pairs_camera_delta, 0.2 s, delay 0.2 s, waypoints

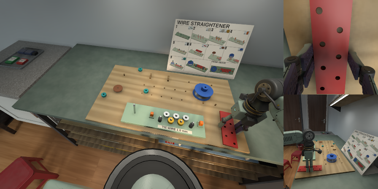R 390 141 559, 0 63 78, -96 -23 18, 56. Base. Camera 1317, 0 -63 -77

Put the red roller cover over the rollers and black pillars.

position x=-44 y=-39 z=-36 rotation rx=-0.1 ry=+9.1 rz=+11.1 grip=-10 | base forward=+0 left=+0 turn_left=+0.0
